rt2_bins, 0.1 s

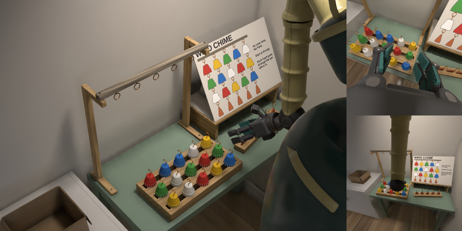R 598 -213 233, 68 31 -67, 28 -95 -15, 63. Camera -308 685 1403, 63 -42 -66, -55 -83 1

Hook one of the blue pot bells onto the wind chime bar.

0 124 127 113 122 121 122 112
